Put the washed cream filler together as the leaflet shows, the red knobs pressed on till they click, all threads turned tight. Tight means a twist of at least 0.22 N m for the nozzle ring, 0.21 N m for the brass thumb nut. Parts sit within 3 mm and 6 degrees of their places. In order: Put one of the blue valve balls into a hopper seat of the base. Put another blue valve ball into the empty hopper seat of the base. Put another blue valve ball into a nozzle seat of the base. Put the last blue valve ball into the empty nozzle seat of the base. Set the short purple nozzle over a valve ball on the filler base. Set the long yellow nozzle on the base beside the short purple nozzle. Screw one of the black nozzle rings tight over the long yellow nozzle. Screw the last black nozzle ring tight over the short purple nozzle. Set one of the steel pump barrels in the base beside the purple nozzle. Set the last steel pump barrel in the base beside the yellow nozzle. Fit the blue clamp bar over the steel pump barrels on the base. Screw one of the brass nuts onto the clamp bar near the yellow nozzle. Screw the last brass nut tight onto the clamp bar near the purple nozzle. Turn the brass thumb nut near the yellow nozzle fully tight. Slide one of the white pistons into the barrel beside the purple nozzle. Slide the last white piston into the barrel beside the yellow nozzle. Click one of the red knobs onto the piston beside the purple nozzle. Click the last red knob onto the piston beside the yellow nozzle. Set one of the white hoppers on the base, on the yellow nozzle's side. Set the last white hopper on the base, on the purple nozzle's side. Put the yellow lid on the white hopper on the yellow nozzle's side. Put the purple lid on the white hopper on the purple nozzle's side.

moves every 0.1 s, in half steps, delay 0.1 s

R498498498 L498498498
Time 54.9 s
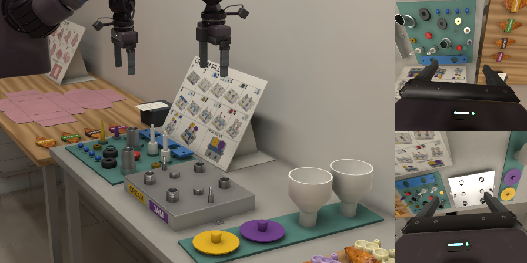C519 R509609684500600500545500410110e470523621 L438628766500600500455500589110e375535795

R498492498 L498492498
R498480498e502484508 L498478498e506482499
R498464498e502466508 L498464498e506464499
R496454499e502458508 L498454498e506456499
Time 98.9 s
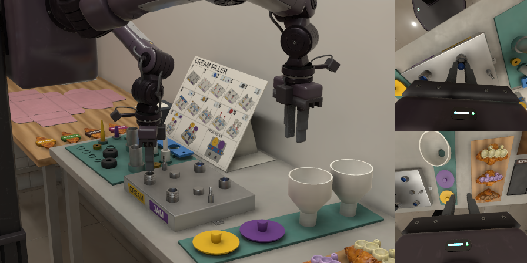C519 R552621581500600500551500414028e511527524 L466670658500600500499500600017e431570715

hold
hold
hold
hold
L496506501
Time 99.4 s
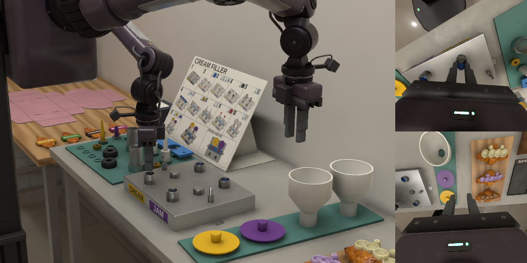C519 R552621581500600500551500414028e511527524 L466670658500600500499500600017e430570716

L496514503
L496516503
L498512502
L498506500
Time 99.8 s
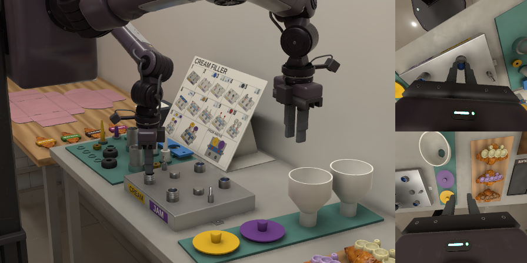C519 R552621581500600500551500414028e511527524 L465673658500600500499500600017e430571715

hold
hold
L498498500500500500511
hold
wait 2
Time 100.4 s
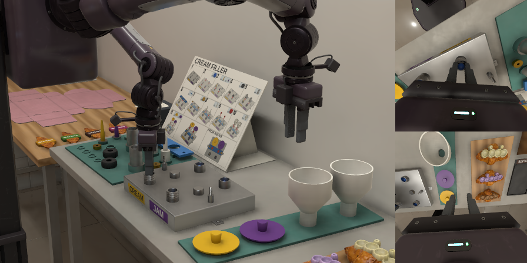C519 R552621581500600500551500414028e511527524 L466674658500600500499500600017e430572715

hold
hold
L496496501
L495482505
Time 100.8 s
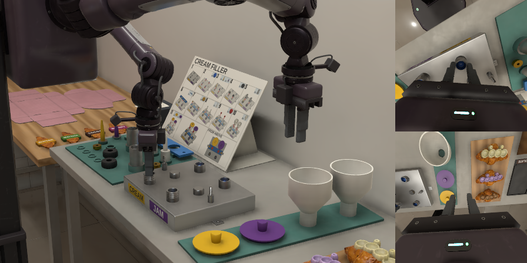C519 R552621581500600500551500414028e511527524 L466674658500600500499500600028e430572715

L493468514500500500506
L485460538
L476462562
L469476584500502500500e436462544
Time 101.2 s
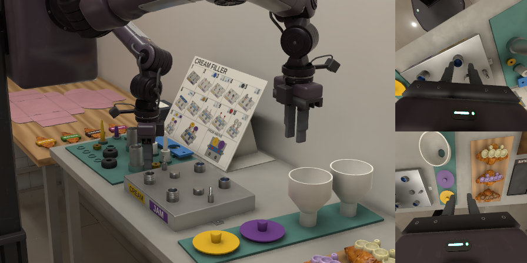C519 R552622581500600500551500414028e511527524 L464668662500600500499500600034e427568719

L465490597500504500500e425464542
L466494601e419470535
L466496599500502500500e420474527
L465498597500504500500e423476520
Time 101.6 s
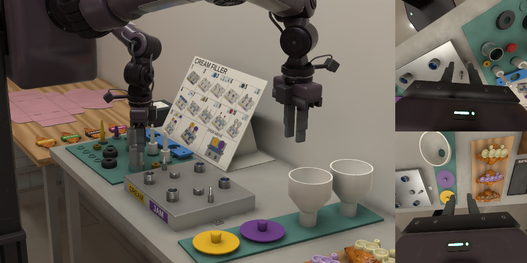C519 R552621581500600500551500414028e511528524 L458664680500600500501500600034e410560728

L466498599500504500500e429478513
L466498599500504500500e432482508
L466498599502504500500e440482504
L464498600502504500500e451486500
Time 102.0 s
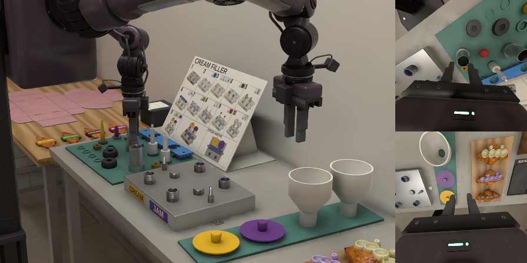C519 R552621581500600500551500414028e511527524 L450664705500600500504500600034e392555731

L466498599500504500500e457488499
L468496599500504500500e463492498
L465496597500504500500e473490497
L465496597500504500500
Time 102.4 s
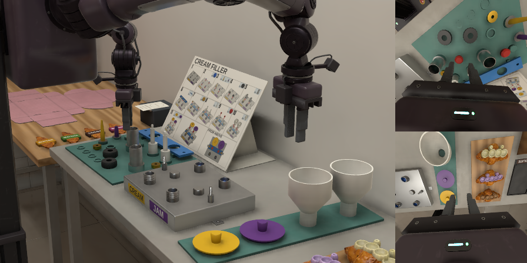C519 R552621582500600500551500414028e511528524 L444664725500600500507500600034e381552731

L466498599502504500500
L465498597502504500500
L467498597
L467500597500502500500
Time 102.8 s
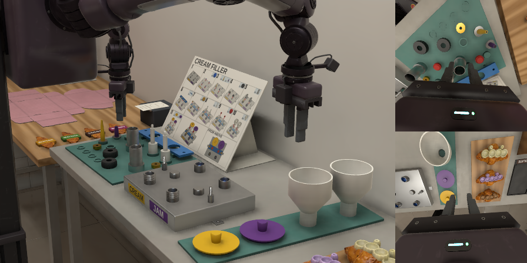C519 R552621582500600500551500414028e511527524 L436663750500600500511500599034e377551730

L468508592
L475524575502502500500
L482538551
L491540524
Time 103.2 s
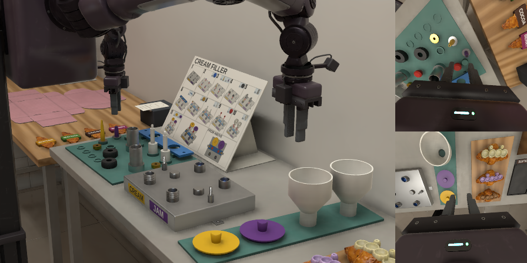C519 R552621582500600500551500414028e511527524 L429666770500600499512500599034e381553731

L497532505e531516502
L497516496e521504502
Le508502500
hold
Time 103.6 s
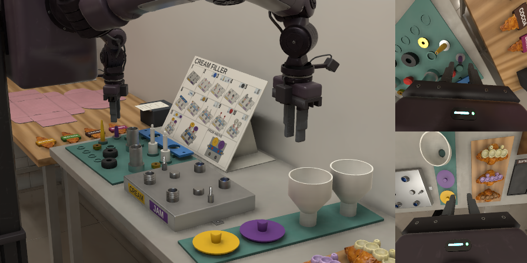C519 R552621582500600500551500414028e511527524 L428673774500600500512500599034e386556731

hold
hold
hold
L501498496
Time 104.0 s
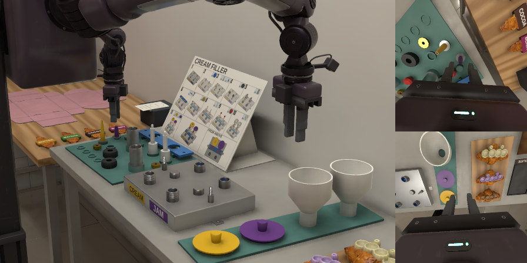C519 R552621582500600500551500414028e511527524 L428673774500600500512500599034e386556731

hold
hold
hold
L500514498
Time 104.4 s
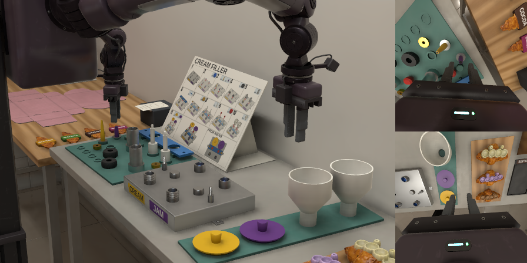C519 R552621582500600500551500414028e511527524 L428673773500600500512500599034e386556731

L501534496
L499546496
L500546498
L500538498
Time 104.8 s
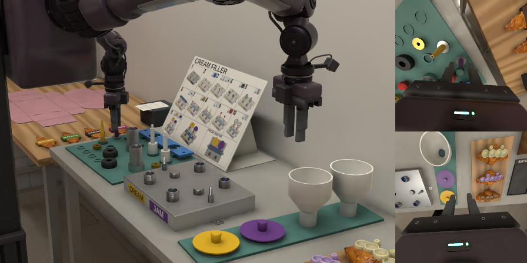C519 R552621582500600500551500414028e511527524 L428681773500600500512500599034e390560731

L499526496
L497512496
hold
hold
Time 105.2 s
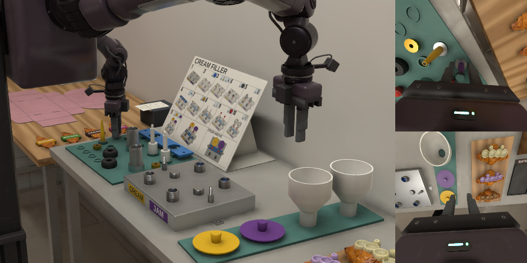C519 R552621582500600500551500414028e511527524 L428687773500600500512500599034e393565730

L500498498500500500466
L500498498
hold
hold
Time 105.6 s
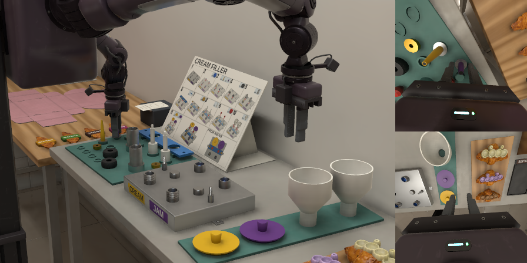C519 R552621582500600500551500414028e511527524 L428687773500600500512500599034e393565729

hold
hold
L498494498
L498480498
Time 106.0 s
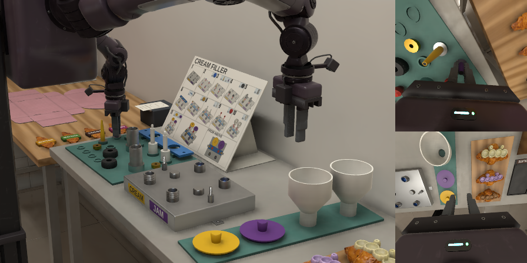C519 R552621582500600500551500414028e511527524 L428687773500600500512500599013e393565729

L500462498
L500438498
L499418494
L506410478
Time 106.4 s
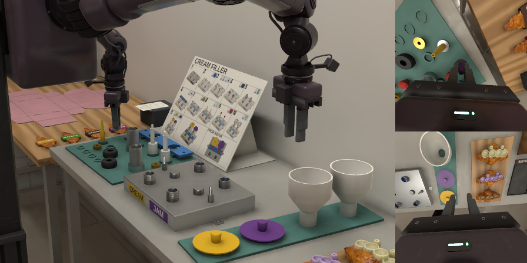C519 R552621582500600500551500414028e511527524 L429679773500600500512500599013e389560731

L513414456e464456503
L523432434
L529452416
L534472407
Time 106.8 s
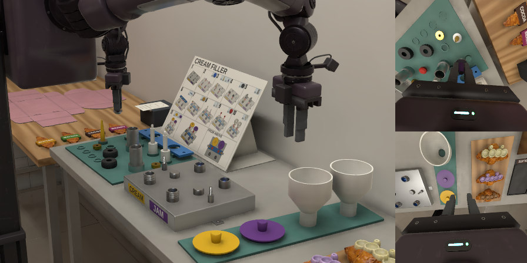C519 R551621582500600500551500414028e511528524 L432660762501600500512499599013e378550731

L537486402
L536494400
L534500401
L534500401
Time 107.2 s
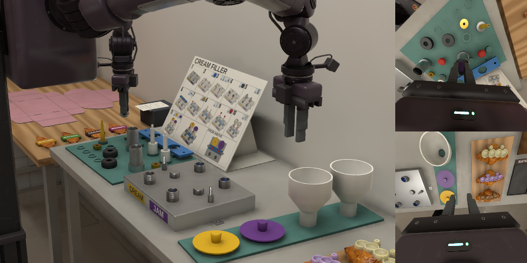C519 R552621582500600500551500414028e511528524 L441657741500600500512500599013e376550730

L536500400e548500506
L537500402e554504505
L535500405e558510502
L534502401e566510501
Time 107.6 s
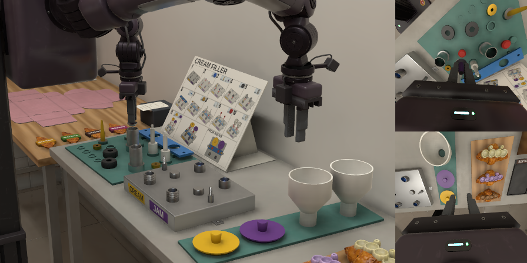C519 R552621582500600500551500414028e511527524 L449657719500600500512500599013e384551732

L534502401e571514497
L535500403e576518492
L535500403e581520487
L535500403e584518482
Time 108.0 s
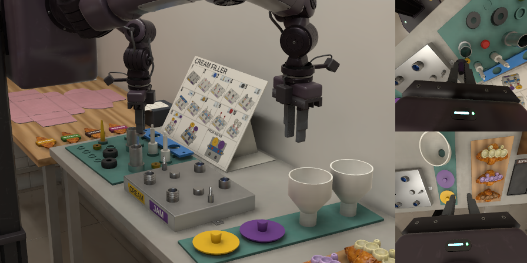C519 R552621581500600500551500414028e511527524 L456658700500600500512500599013e399553731

L535500405e587518476
L533500403e589520467
L533500403
L535500405
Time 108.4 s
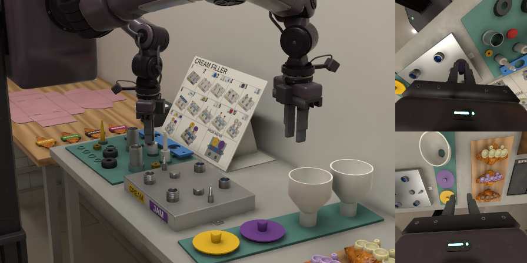C519 R552621581500600500551500414028e511527524 L465658675500600500512500599013e418558726

L535502403
L535500403
L533500403e578508435
L533502403e582492424
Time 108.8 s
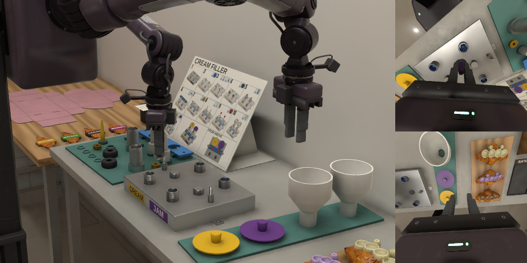C519 R552621581500600500551500414028e511528524 L473659656500600500512500599013e436563714

L532506408e572494422
L528516421
L521526436
L510530461
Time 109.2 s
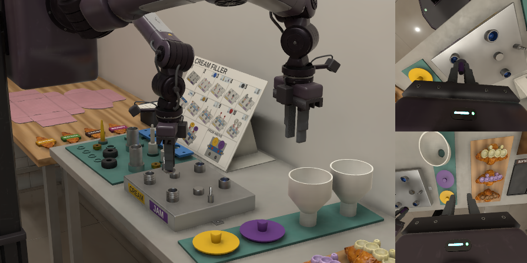C519 R552622581500600500551500414028e511527524 L481662634500600500512500599013e452564697

L503528485
L500516498
hold
hold
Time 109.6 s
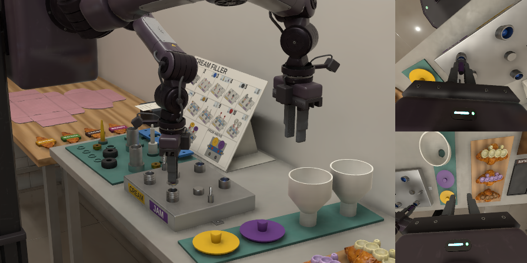C519 R552621581500600500551500414028e511527524 L483667630500600500512500599013e454568691

hold
hold
hold
L494500501
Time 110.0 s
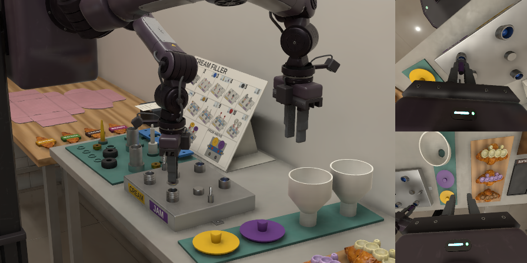C519 R552621581500600500551500414028e511527524 L483667630500600500512500599013e454568691

L495500503
L495498503
hold
hold
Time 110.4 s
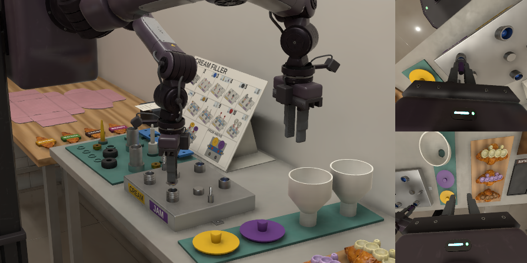C519 R552621581500600500551500414028e511527524 L482667631500600500512500599013e453568692

hold
L498506500
L498514500
L498516500
L498516500
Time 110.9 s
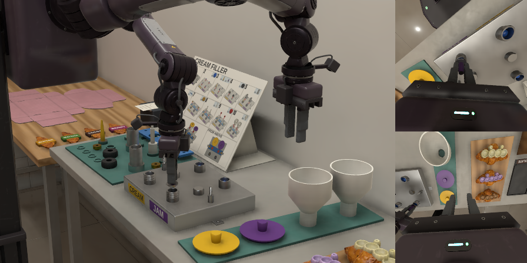C519 R552621581500600500551500414028e511527524 L482668631500600500512500599013e453569691

L498514500
L498512500
L496506501
hold
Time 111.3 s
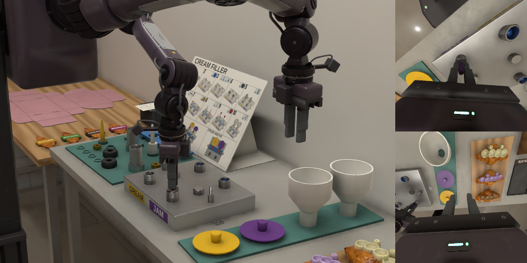C519 R552621581500600500551500414028e511527524 L483672631500600500512500599013e453571690

hold
L496500501500500500517
hold
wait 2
L498498500
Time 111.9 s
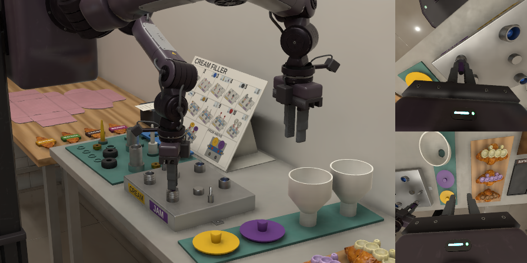C519 R552621581500600500551500414028e511527524 L482672631500600500512500599015e453571690

hold
L498496500
L496482503
L495464505
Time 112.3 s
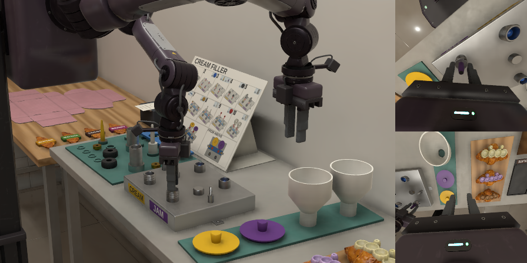C519 R552621581500600500551500414028e511527524 L483672630500600500512500599030e453571690

L491446514e500466520
L484434530500500500504
L470440553
L460454574e463450569
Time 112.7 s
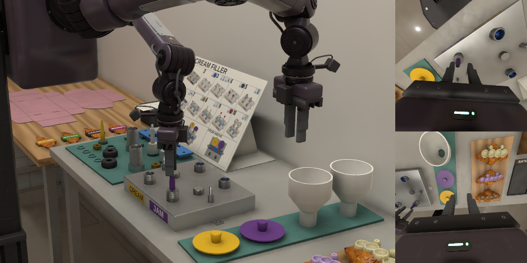C519 R552621581500600500551500414028e511527524 L481661634500600500512500599030e452564696

L457470587e455442571
L453482589
L453492587
L453500589
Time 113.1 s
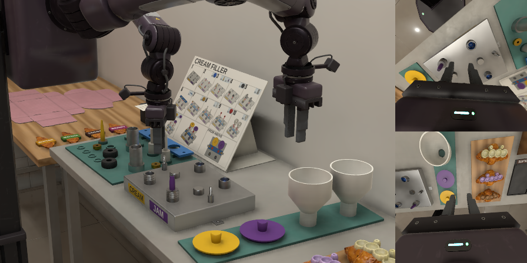C519 R552621581500600500551500414028e511527524 L473654649500600500512500599034e441554712

L453502589
L451502590
L452502592
L452504592
